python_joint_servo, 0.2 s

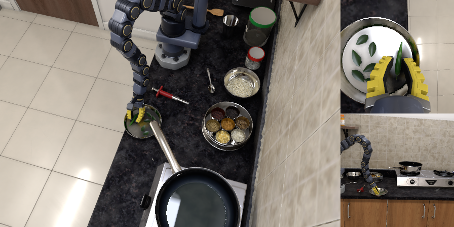R joints 11 18 8 36 -2 -17 162, 369 -62 22, 53 -7 -85, -12 -99 0, 16. Camera 854 233 1097, -45 -13 -89, -27 96 0
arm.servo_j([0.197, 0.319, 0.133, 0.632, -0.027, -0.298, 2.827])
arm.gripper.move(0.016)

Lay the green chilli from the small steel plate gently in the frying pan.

arm.gripper.move(0.007)
